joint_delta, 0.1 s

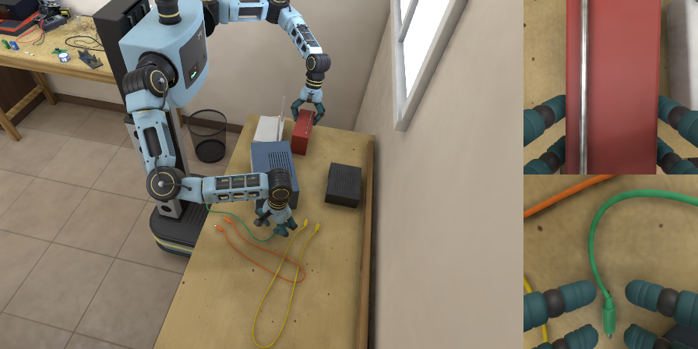R joints 27 46 -27 88 -129 96 48, 483 -354 16, 0 0 -100, -86 50 0, 17, tips 19 -17 109, 19 17 109, -19 17 109, -19 -17 109. L joints 86 40 -103 90 101 -63 45, 497 113 79, -4 -30 -95, -100 2 3, 55, tips 19 36 126, 19 -35 126, -19 -36 126, -19 36 126. Torso joints 703. Base. Camera 560 -913 946, -14 63 -77, 97 25 2

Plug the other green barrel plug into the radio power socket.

R499501501501500500500501t500500500i500500500m500500500r500500500 L491463519405526476440485t500478495i500534488m500535488r500465488 B500500500
